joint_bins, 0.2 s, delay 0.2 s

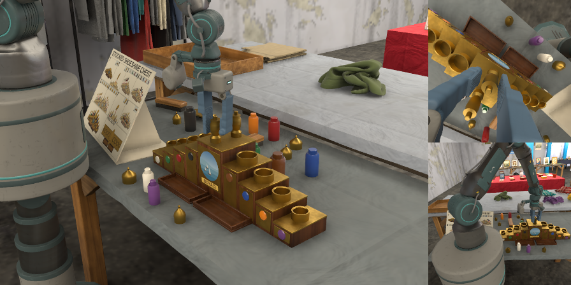R joints 40 40 111 1 29 -70, 425 -327 907, 1 0 -100, -49 87 0, 36. Torso joints 252. Base. Camera -52 -1373 1340, 39 84 -38, 90 -43 -3

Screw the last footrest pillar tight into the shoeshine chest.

131 129 125 128 131 35 101 128 128 128 128
